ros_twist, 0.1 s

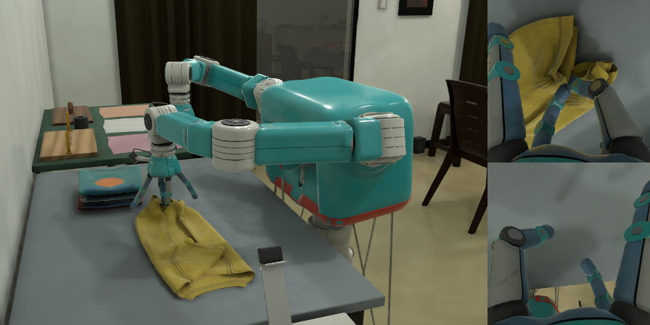R 343 -314 124, 0 1 -100, -85 -52 0, 48, tips 0 -31 123, 90 0 114, 0 31 123, -97 0 108. L 458 -59 51, 0 -3 -100, 4 -100 3, 0, tips 0 7 123, 82 0 119, 0 -6 123, -79 0 121. Base. Camera 713 1120 539, -35 -88 -31, -93 37 0

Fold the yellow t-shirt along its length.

right_twist: {linear: {x: 0.000, y: 0.000, z: 0.000}, angular: {x: 0.00, y: 0.00, z: 0.00}}
right_gripper: {position: 0.049}
right_thumb: {thumb_x: 0.000, thumb_y: 0.000, thumb_z: 0.000}
right_index: {index_x: 0.000, index_y: 0.000, index_z: 0.000}
right_middle: {middle_x: 0.000, middle_y: 0.000, middle_z: 0.000}
right_ring: {ring_x: 0.000, ring_y: 0.000, ring_z: 0.000}
left_twist: {linear: {x: -0.001, y: 0.038, z: 0.064}, angular: {x: -0.06, y: 0.01, z: -0.01}}
left_gripper: {position: 0.000}
left_thumb: {thumb_x: 0.000, thumb_y: 0.000, thumb_z: 0.000}
left_index: {index_x: 0.000, index_y: 0.000, index_z: 0.000}
left_middle: {middle_x: 0.000, middle_y: 0.000, middle_z: 0.000}
left_ring: {ring_x: 0.000, ring_y: 0.000, ring_z: 0.000}
cmd_vel: {linear: {x: 0.000, y: 0.000}, angular: {z: 0.00}}
